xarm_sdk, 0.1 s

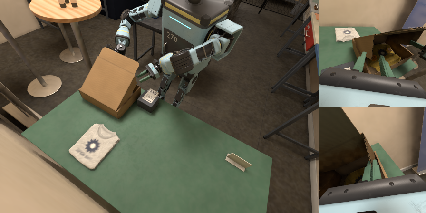R 511 -307 156, 97 19 -17, 17 -97 -17, 3. L 388 -23 185, 90 -27 -35, -29 -96 -2, 39. Base. Camera 856 548 900, -46 -36 -81, -72 69 10
right.set_servo_cartesian([511.2, -306.8, 155.9, -135.5, -76.4, -34.0])
right.set_gripper_position(21)
left.set_servo_cartesian([387.6, -23.2, 185.3, -176.7, -69.4, -20.2])
left.set_gripper_position(299)
base.move(0.0, 0.0, 0.0)

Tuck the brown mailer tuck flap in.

right.set_servo_cartesian([511.3, -307.4, 155.0, -136.2, -76.0, -33.7])
right.set_gripper_position(25)
left.set_servo_cartesian([383.0, -19.5, 192.3, -163.7, -69.2, -39.6])
base.move(-0.1, -0.1, 0.0)
